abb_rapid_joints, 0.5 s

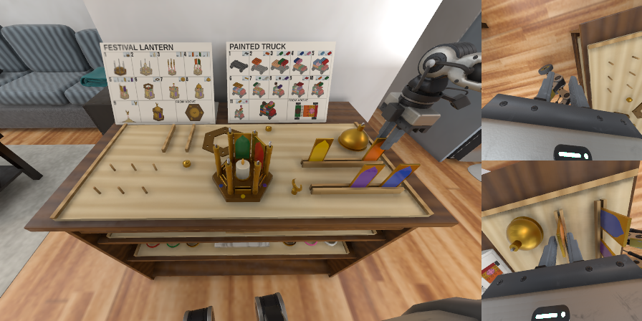R joints 107 74 -110 85 -85 87 -72, 435 -473 109, 1 0 -100, -99 15 -1, 20. L joints 111 96 -90 119 -81 109 -101, 292 425 194, 0 0 -100, 81 -58 0, 30. Torso joints 354. Base. Head -9 46. Camera 120 -13 429, 69 -11 -72, -16 -99 0
T_ROB_R: MoveAbsJ [106.9,74.2,-109.6,84.9,-85.1,86.7,-71.7], vmax, fine, tool0;
T_ROB_R: g_MoveTo 20.4;
T_ROB_L: MoveAbsJ [111.2,96.4,-89.7,119.5,-81.1,109.5,-101.0], vmax, fine, tool0;
T_ROB_L: g_MoveTo 29.7;
Set_torso [354.2];
Set_base [0.0,0.0,0.0];
Set_head [-9.0,45.9];

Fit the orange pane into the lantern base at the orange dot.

T_ROB_R: g_MoveTo 1.4;
